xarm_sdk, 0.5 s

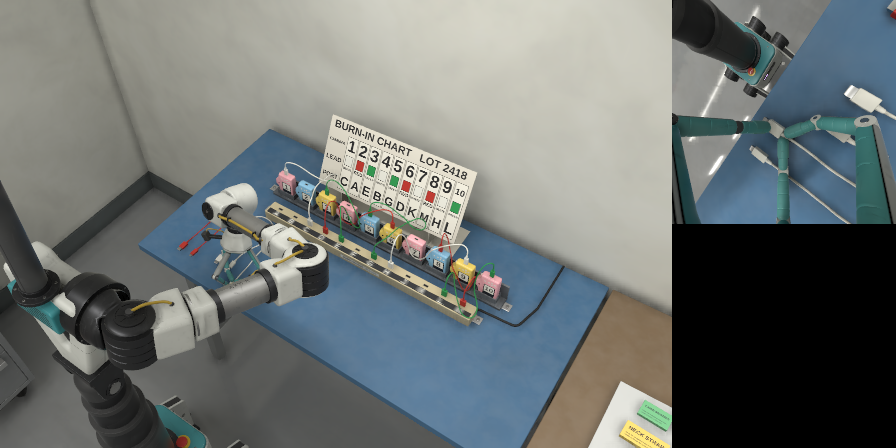R 432 -31 763, -34 -3 -94, 94 8 -34, 15, tips 0 -26 167, 7 3 168, -7 3 168. Base. Camera -272 -955 2300, 52 40 -75, 57 -82 -4
arm.set_servo_cartesian([432.3, -30.6, 763.3, -160.1, -0.2, 95.0])
arm.set_gripper_position(72)
arm.move_thumb(0.0, -25.9, 167.3)
arm.move_index(7.3, 3.0, 167.7)
arm.move_middle(-7.2, 2.9, 167.6)
base.move(0.0, 0.0, 0.0)

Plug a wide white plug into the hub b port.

arm.set_servo_cartesian([434.6, -30.6, 777.0, -160.0, -0.2, 95.0])
arm.set_gripper_position(45)
arm.move_thumb(0.0, -15.7, 167.4)
arm.move_index(6.8, 4.1, 167.7)
arm.move_middle(-7.1, 4.0, 167.6)
base.move(0.1, 0.0, 0.0)
